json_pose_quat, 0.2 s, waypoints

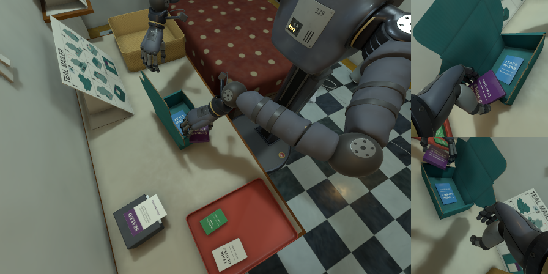R 529 -304 966, 0 0 -100, 79 61 0, 44, tips 15 18 124, 21 76 125, 4 76 125, -13 77 121, -27 78 110. L 530 20 914, -1 -1 -100, -89 45 1, 70, tips 15 -4 124, 21 -89 125, 4 -90 125, -12 -90 122, -27 -86 109. Camera 714 338 1513, -27 -39 -88, -85 52 3
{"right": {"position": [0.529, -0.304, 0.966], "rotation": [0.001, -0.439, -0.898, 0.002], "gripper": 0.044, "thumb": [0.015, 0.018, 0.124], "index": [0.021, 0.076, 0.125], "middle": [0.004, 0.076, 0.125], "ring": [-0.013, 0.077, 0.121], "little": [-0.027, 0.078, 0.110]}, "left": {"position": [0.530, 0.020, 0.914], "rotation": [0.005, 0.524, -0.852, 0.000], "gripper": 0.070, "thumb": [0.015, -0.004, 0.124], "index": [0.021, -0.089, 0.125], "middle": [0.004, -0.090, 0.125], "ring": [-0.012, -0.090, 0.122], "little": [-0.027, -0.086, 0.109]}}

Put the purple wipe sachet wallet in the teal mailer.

{"right": {"rotation": [0.001, -0.439, -0.898, 0.001], "thumb": [0.016, 0.018, 0.124], "ring": [-0.013, 0.076, 0.121], "little": [-0.028, 0.078, 0.109]}, "left": {"position": [0.539, -0.048, 0.913], "rotation": [0.002, 0.641, -0.768, -0.002], "gripper": 0.056, "thumb": [0.014, -0.020, 0.124], "index": [0.021, -0.081, 0.125], "middle": [0.004, -0.085, 0.125], "ring": [-0.012, -0.088, 0.122]}}
